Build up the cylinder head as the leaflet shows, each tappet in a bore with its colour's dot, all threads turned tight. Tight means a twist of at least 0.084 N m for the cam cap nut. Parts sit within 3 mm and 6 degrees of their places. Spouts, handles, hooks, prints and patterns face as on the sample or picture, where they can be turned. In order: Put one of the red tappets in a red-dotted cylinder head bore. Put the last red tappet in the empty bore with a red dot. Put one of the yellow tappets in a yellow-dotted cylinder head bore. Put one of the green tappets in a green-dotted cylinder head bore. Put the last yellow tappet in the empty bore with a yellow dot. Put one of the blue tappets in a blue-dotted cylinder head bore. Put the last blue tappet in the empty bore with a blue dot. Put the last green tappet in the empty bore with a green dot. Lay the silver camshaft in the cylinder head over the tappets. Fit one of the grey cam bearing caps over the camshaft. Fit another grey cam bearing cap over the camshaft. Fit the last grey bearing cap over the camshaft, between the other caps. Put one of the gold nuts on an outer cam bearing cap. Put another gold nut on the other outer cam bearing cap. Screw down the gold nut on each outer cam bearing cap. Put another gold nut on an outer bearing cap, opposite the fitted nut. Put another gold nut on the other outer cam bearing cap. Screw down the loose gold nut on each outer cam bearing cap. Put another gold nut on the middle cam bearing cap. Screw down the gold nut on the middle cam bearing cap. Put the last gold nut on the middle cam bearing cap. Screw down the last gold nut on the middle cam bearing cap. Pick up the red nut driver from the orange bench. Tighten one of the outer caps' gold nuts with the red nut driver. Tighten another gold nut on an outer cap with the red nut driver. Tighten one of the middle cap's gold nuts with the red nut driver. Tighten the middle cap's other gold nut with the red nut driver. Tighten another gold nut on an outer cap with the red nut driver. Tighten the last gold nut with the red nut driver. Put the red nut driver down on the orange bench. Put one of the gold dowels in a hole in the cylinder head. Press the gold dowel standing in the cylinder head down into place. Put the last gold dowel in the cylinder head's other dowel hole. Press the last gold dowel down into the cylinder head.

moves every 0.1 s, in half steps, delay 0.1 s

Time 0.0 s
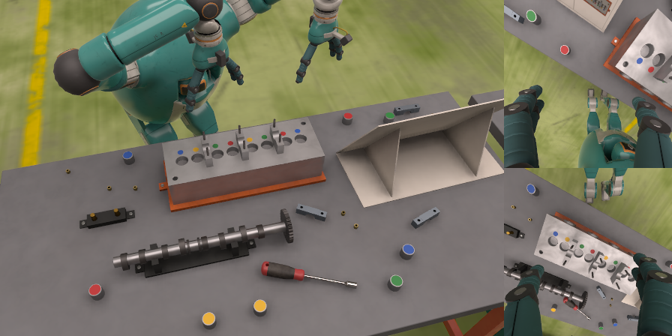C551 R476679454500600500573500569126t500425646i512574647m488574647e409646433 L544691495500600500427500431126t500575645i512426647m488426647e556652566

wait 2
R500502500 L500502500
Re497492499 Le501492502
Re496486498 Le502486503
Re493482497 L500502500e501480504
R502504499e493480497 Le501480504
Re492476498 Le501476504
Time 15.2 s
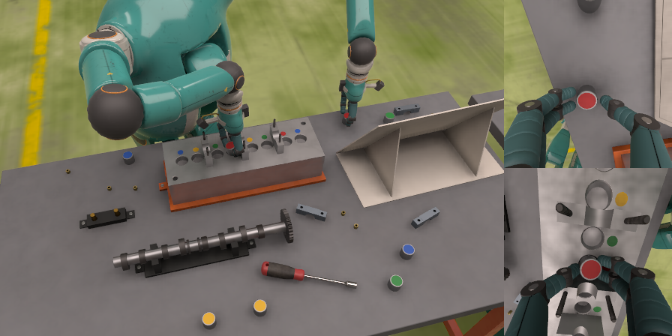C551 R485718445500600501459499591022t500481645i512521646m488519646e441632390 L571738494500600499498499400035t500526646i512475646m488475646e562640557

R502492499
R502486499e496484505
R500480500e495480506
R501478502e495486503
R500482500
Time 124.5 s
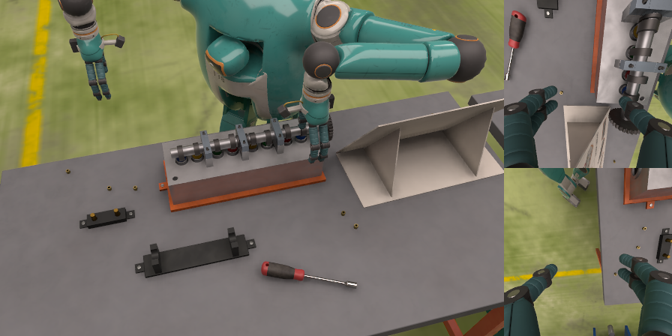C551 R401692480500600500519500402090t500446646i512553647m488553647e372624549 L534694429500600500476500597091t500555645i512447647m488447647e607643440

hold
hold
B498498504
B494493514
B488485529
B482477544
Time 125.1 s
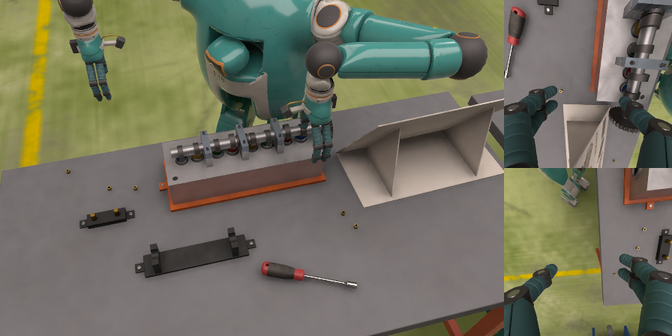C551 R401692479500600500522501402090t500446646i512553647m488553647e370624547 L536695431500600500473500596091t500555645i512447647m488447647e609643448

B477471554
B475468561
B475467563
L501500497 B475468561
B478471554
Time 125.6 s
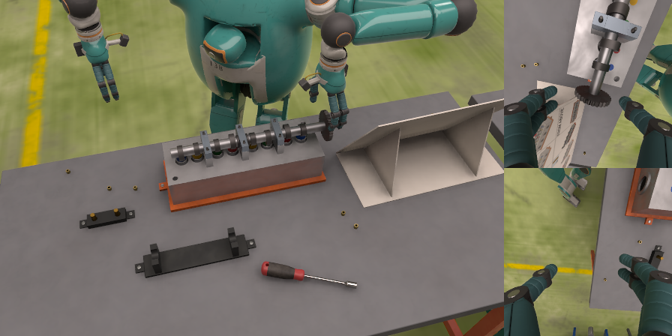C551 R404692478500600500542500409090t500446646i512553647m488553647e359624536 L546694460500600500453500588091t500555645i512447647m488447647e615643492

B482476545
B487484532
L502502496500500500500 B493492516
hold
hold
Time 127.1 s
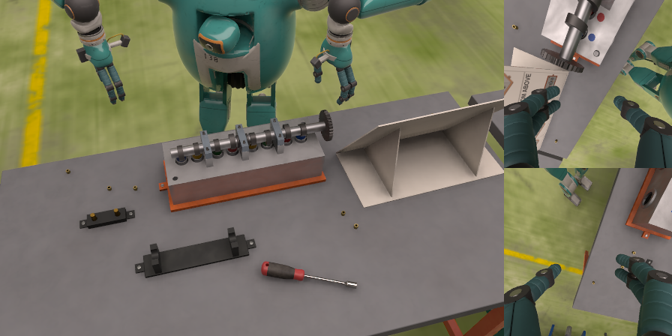C551 R404694475500600500561500421071t500456646i512544647m488544647e355625530 L553696477500600500438501578071t500543646i512455647m488455647e616639520

R455550458500434500500t500503500i500488500m500488500 L576532523500456500500t500498500i500512500m500512500
R448558453500426500500t500504500i500488500m500488500 L587534525500452500500t500496500i500512500m500512500
R445562451500422500500t500510500i500488500m500488500e500522478 L590536526500450500500t500490500i500512500m500512500
R445562451500420500500t500512500i500488500m500488500e503518476 L592536525500450500500t500488500i500513500m500512500
R445560451498418501500t500512500i500488500m500488500 L593536526500450500500t500488500i500513500m500513500
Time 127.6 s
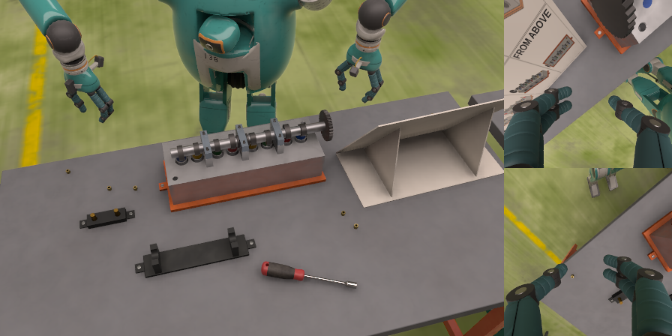C551 R391709463501600501597500474045t500465646i512527647m488526647e354632524 L575705483500600500411500545046t500535646i512472647m488472647e612623545

R445560451498418501500t500513500i500495500m500495500 L593538526500448500500t500487500i500506500m500506500e479472548
R445558451498420501500i500498500 L590538526499448498500t500488499i500505499m500506499
R447560451498422501500t500504498i500496499m500496499 L590536526499450498500t500496499i500505499m500504499
R452558455500428500500t500504500i500497500m500497500 L591536527502450499500t500497500i500502500m500503500
R460556462500438500500t500504499i500498499m500498499 L591538527502450499500t500497499i500502499m500501499
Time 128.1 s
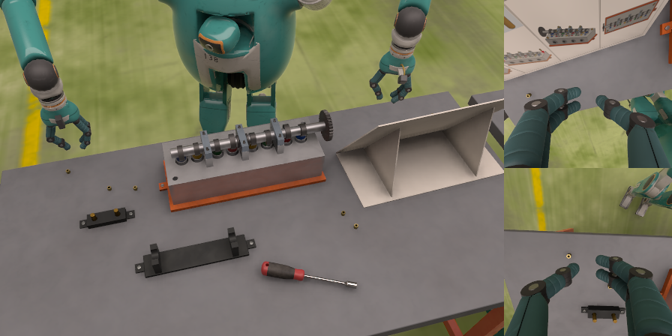C551 R376726450500600501589499546022t500479645i512518646m488518646e356641515 L600715490500600500400500499020t500520645i512484646m488483646e608617553

R472546473498456501500t500506499i500497499m500497499e509524477 L593538526499450498500t500494498i500503499m500503499
R483534485498474501500t500501500i500499500m500499500e507514486 L593536526499450498500t500499500i500501500m500501500
R493518493t500502499i500497500m500497500 L591536527500448500500t500498500i500502500m500502500
R499510498t500499501i500501501m500501501 L588538527500450500500t500501501i500498501m500499501
L579540524502456499500t500501501
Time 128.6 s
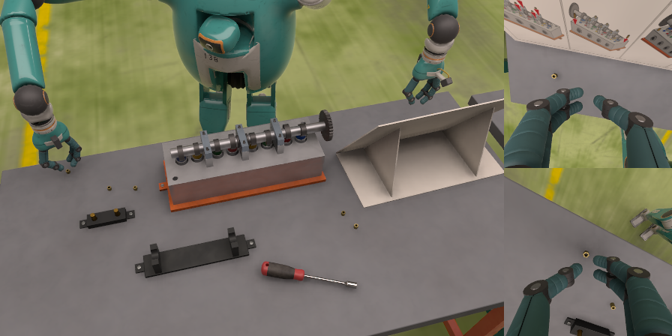C551 R371735445500600501572499569014t500484645i512515646m488514646e357646511 L625725497500600500412500452014t500516645i512486646m488485646e609619551

R500500500 L566538518501464497500
L544532511499474498500m500499500
Rm500501500 L526526506500486500500
R500500500500498500500 L512516504500494500500
R500500500
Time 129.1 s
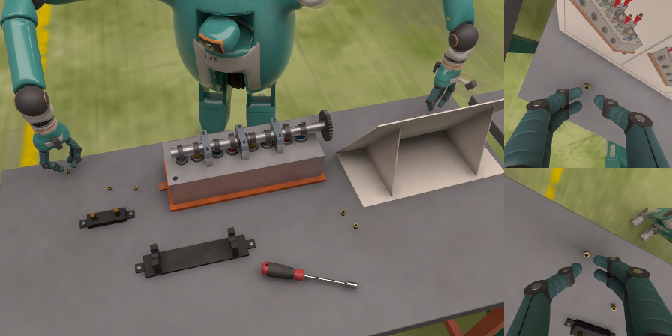C551 R371735445500600500572500569017t500482646i512516647m488516647e357646511 L638734501500600500427500432017t500518646i512484647m488484647e612623547

L498502501
hold
hold
hold
R498502501500506500500 L499500498500496500500
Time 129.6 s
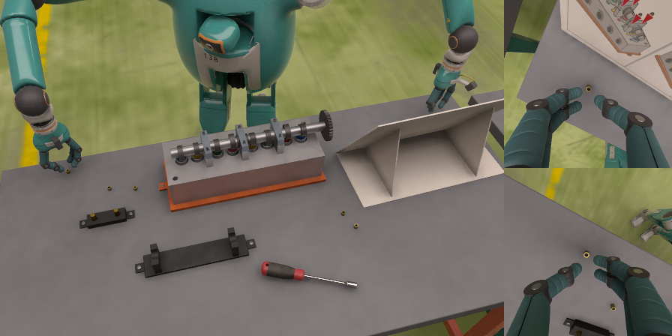C551 R371735445500600500572500570017t500482646i512516647m488517647e357646511 L638734501500600500427500432017t500518646i512484647m488484646e612623547

R498504501499512498500 L499502498500488500500
R496506501499520498500 L499504498502478499500
R494510499500528500500 L499506498502470499500
R493514500500530500500 L499508498500466500500
R496518501500526500500 L498508497500464500500
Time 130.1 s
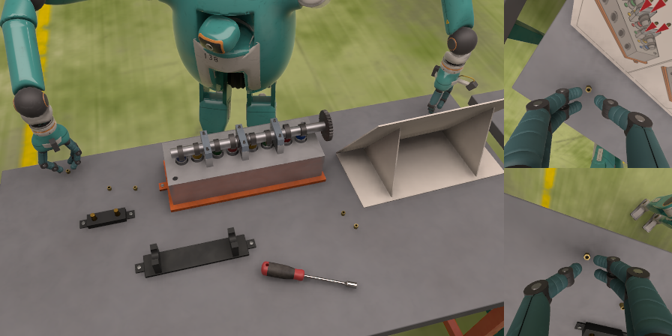C551 R370738445501600500584499554017t500482646i512516647m488517647e357647511 L638735501500600500443501418017t500518646i512484647m488484646e612623545

R496522501500518500500 L499510498500468500500
R497526499500508500500 L497516499500472500500
R500520500 L497522499500480500500
R502510499 L500524500500490500500
L500518500
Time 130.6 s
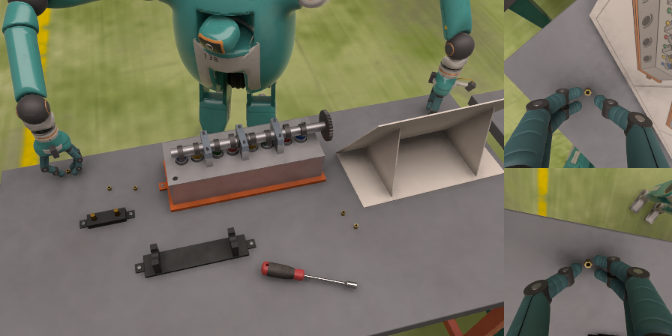C551 R369743445501600500588499547017t500483646i512516647m488517647e357649510 L637740500500600500463501407017t500518646i512484647m488484646e613625543

R500502500 L500510500
L500504500
hold
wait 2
L501502502499504498500
Rt500499500 L503502501499506498500
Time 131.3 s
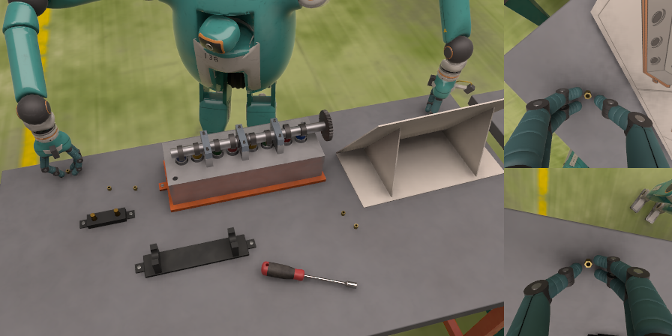C551 R369743445501600500588499547016t500483646i512516647m488517647e357649510 L637741500500600500463500407017t500518646i512484647m488484646e614626542

L503502501500508500500
Ri500501500
L500502500500504500500
hold
hold
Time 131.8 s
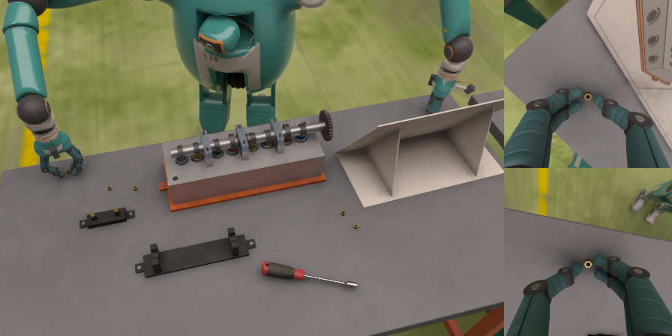C551 R369743445501600500588499547017t500483645i512516647m488516647e357649510 L638741500501600500458500409017t500518646i512484647m488484646e614626542

hold
Rt500504500i500495500m500495500 Lt500495500i500505500m500505500
hold
Rt500505500i500495500m500495500 Lt500495500i500505500m500505500
Rt500505500i500495500m500495500 Lt500495500i500505500m500505500
Rt500505500i500495500m500495500 Lt500495500i500505500m500505500
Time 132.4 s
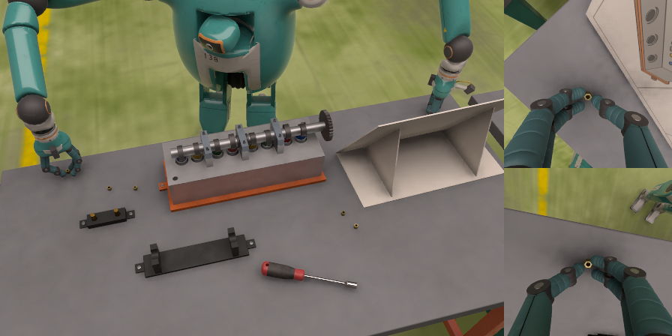C551 R369743445501600500588499547006t500487645i512511647m488511647e357649510 L638741500501600499458500409006t500512646i512489647m488489647e614626542

Rt500505500i500495500m500495500 Lt500495500i500506500m500505500
Rt500499500i500500499m500495500 Lt500500499i500501500m500505500
Rt500502499i500498499m500499499 L500504500t500497498i500503498m500501499
R500500500 L500502500
R500494500t500503499i500496499m500500499 L500496500i500502499
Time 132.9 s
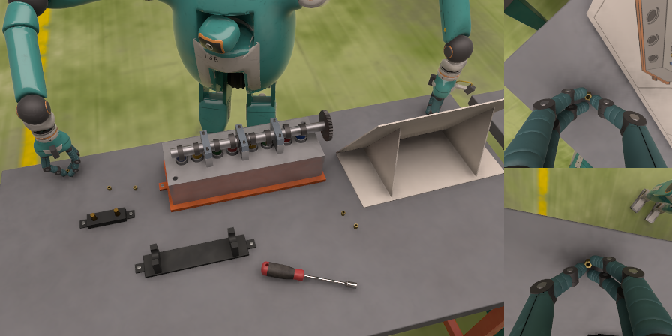C551 R369743445501600500588499547002t500489645i512511647m488506646e357649510 L638741501501600500458500409002t500511645i512490647m488494646e614626542

R506486501500498500500 L495486496500496500500e498496511
R517476500500492500500e502480503 L484474491500492500500
R537468501500480500500e506476498 L467468484500486500500
R560460503500468500500e508474497 L449462474500476500500
R580454504500458500500 L430458465500466500500
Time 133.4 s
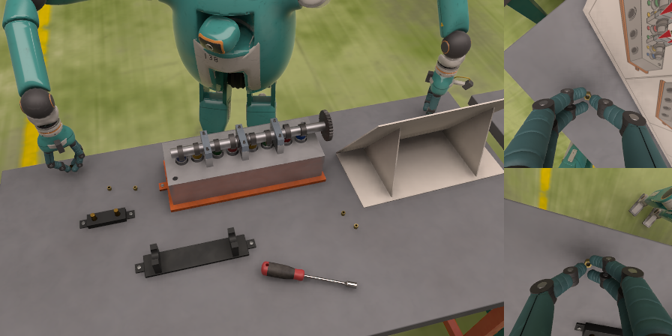C551 R377735445501600500581500559002t500489645i512510647m488506646e358644510 L631734497501600500468500405002t500511645i512490647m488493646e612622545

R593452505500450500500 L417454460501460502500
R599452503500446500500 L412454456501458502500
R599452503500444500500e526476475 L412454456500458500500
R600452505500444500500e531474471 L410456457500458500500
R601452506500446500500e535478469 L410456457499456503500
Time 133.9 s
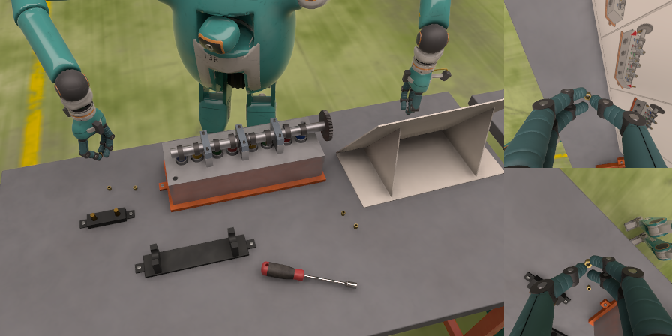C551 R403722446500600500543500590002t500489645i512510647m488506646e364638505 L607722486502600500505500400002t500511645i512490647m488493646e608617544

R603452505502446499500e539480469 L409454455499456503500
R600452505502446499500e544480465 L411454454501456502500
R602452503500446500500e548480465 L411456454500456500500
R600454505500446500500e550484463 L410458457499456503500
R602450503500444500500e556482464 L410454457499456503500
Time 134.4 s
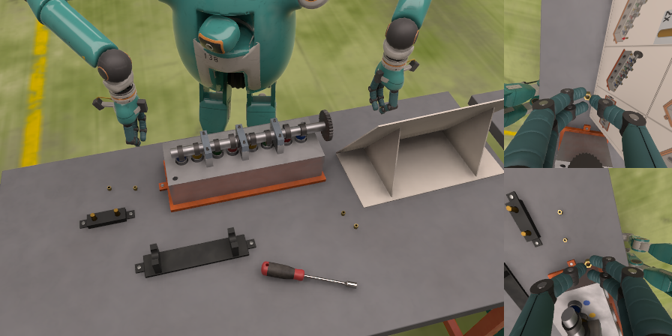C551 R430709447500600500493500600002t500489645i512510647m488506646e376632496 L583709474501600500544499410002t500511645i512490647m488493646e611622537

R600456505500444500500e562484463 L410456457501458502500
R604460504500444500500e567484464 L411454454500458500500e533640400
R604468504500444500500e573490465 L412456453500456500500e507640379
R602476503502446499500e572496468 L409460451500456500500
R588488505502452499500e567502471 L405470453500456500500e450564377
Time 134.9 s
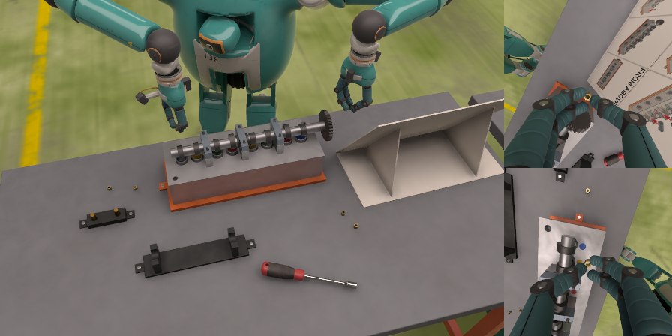C551 R458699448500600500443500582002t500489645i512510647m488506646e394629486 L559697462501600500576500435002t500511645i512490647m488493646e614654509

R568500504500462500500e553506478 L404482454500454500500i500504498e438520392
R544506501499476498500 L401492454500454500500e434490407
R523510501499488498500 L401500454500454500500e430486415
R507508500 L401502454500452500500e425484423
R500506500500498500500 L407508457500454500500e427490431
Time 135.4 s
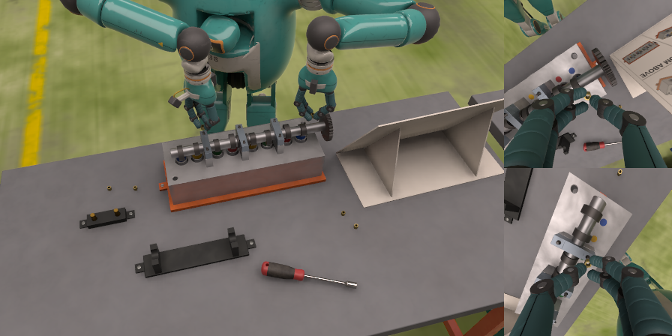C551 R469700449500600500428500569002t500489645i512510647m488506646e403631483 L532695450501600501596499473002t500511645i512490647m488493646e595654483

L419510459498460501500e434488446
L438516470498470501500e451490463
L460516481498482501500e468496478
L479514490498490501500
L495510496
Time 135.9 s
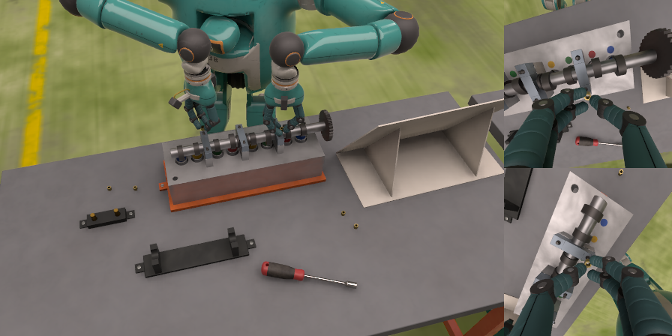C551 R469701449500600500427500569002t500489645i512510647m488506646e403631482 L517699443501600500600499497002t500511645i512490647m488493646e583653474

L500504500
hold
hold
hold
R499504498 L501502502
R499508498 L499506503
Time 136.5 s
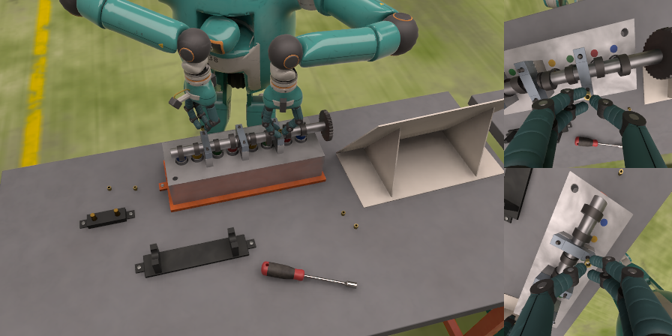C551 R469701449500600500427500569002t500489645i512510647m488506646e403631482 L517700443501600500600499497002t500511645i512490647m488493646e584653474

R499512498 L499510503
R500514500 L499512503
R502512499 L501510502
R502508499 L501506502
hold
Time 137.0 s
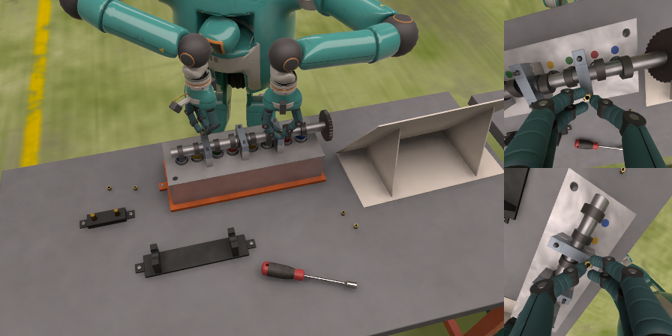C551 R469704448500600500427500569001t500490645i512510647m488506646e403633482 L517702443501600500600499497002t500511645i512490647m488493646e584654474

hold
hold
R502500499500548500500t500505498i500493497m500498499 L497500499500546500500t500495498i500506498m500502499
R502500496500596500500t500506498i500492497m500497499e511482505 L497500499498592501500t500494498i500507498
R501500494500614500500m500497499 L496500501498608501500m500502499
R501500494500614500500e509480506 L497500502500610500500
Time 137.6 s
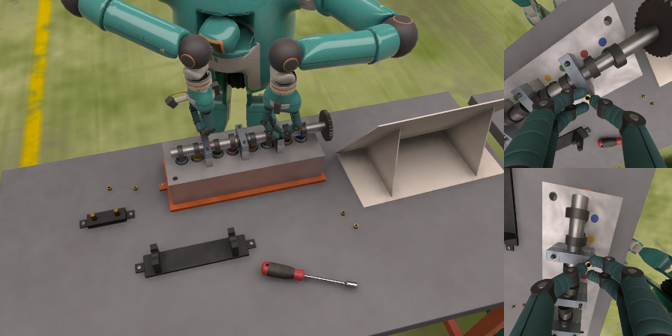C551 R469703448500600500475500597000t500491645i512510647m488504645e404630482 L517702443500600499585499447000t500510645i512490647m488495645e584655474

R499502496500614500500 L497502502500610500500i500507497m500501500
R499500496500614500500e510476508 L497500502500610500500
R498498497499614498500 L498500504498610501500
R498498497499616498500e510476508 L498500504499610503500
R496500498500616500500 L501500504500610500500
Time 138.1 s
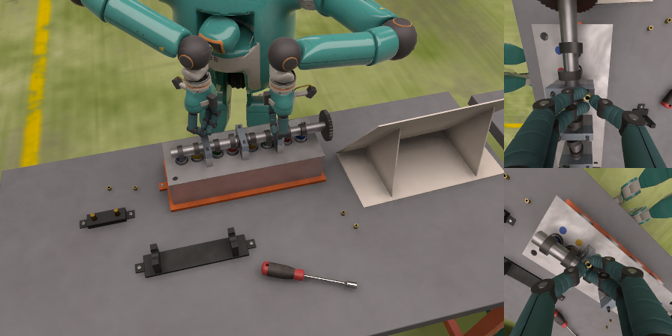C551 R469704446500600500573500569000t500490645i512510647m488503645e407624484 L516702444499600499498499400000t500510645i512491647m488496645e584657474

R496500498500614500500e514474510 L501500504500612500500
R497498499500614500500 L501500504498610501500
R497498499500616500500e515474511 L502500503498610501500
R498500501499614498500 L502502503498610501500
R497500502499614498500e516468516 L504500502498610501500
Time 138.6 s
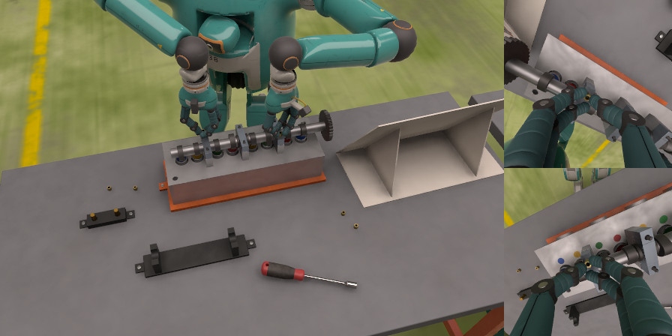C551 R467704446500600500595500469000t500490646i512509647m488503645e410618487 L516702445499600500413499450000t500510645i512491647m488496645e584658474

R498500504500616500500 L504500502500610500500
R501498504500614500500e525470515 L504500502500610500500
R501500504499614498500 L504502499498610501500
R502498503499614498500e527470518 L504500499498610501500
R503498505502612499500 L504500499498608501500
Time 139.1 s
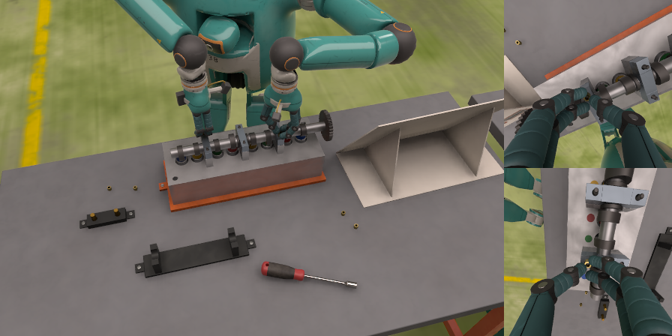C551 R466704447500600500519500402000t500490646i512509647m488503645e417610491 L517702445499600501412499548000t500510645i512491647m488496645e584660474

R505498504500610500500 L504500499498606501500
R505500504500610500500e509492506 L505502497500606500500
R505500504499610498500e500500500 L505502497500606500500t500494497i500505498
R504502502499610498500e500500500 L502502496498604501500e503490501
R504502502502610499500e503502498 L504502495498604501500e504478502
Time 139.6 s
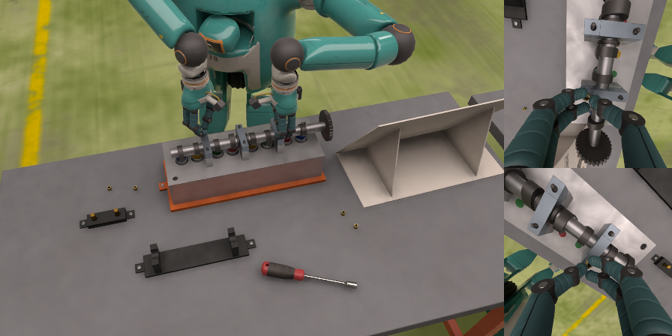C551 R467703448500600500425500433000t500491645i512507646m488503645e420607493 L518702445500600501492499600000t500509645i512491646m488496645e584659474

R503504501502610499500i500497499e502504496 L504500495498606501500
R504502502501608502500 L503498493497604499500
R504504502503610501500 L501502494497606499500
R505504504502612499500i500498500 L500498493498608501500e497496499
R503506505502584499500 L498500494500582500500
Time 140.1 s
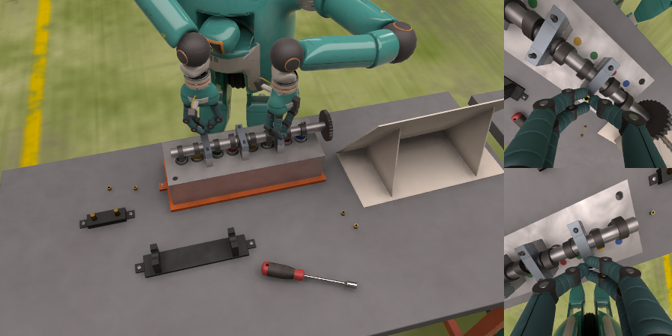C551 R468703448501600500404501530000t500493644i512505645m488503645e425604495 L518702444500600501579499561000t500509645i512492646m488496645e584658474

R502504506503540501500 L499498496498538501500
Rt500503499
hold
hold
Rt500502499i500501500m500501500 Lt500495498i500503499m500499500
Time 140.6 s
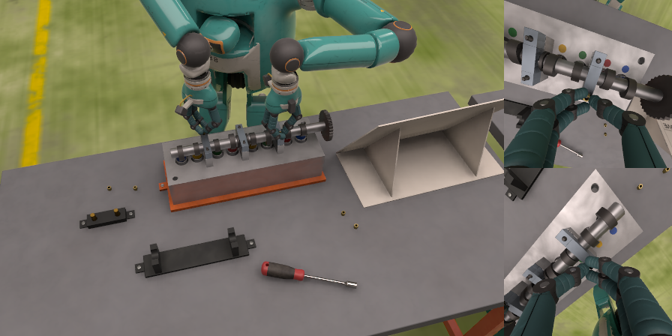C551 R468703448500600500411500546000t500493644i512504645m488503645e427604495 L518702444500600501588500547000t500509645i512492646m488496645e584658474

R503504508501496502500t500497500i500505501m500505501 L501498497500496500500t500500499i500499500m500495501
R501504509501468502500t500492501i500509502m500509502e470514489 L501498497500466500500t500505501i500495501m500491502
R497502509503424501500t500492501i500510502m500509502e450524481 L503498501499424498500t500506501i500494501m500491502
R494504509504394499500t500494501i500510502e441536475 L504498502499394498500t500505501i500495500m500494501
R493502505503384501500i500509502e444540475 L503498505500386500500i500497500
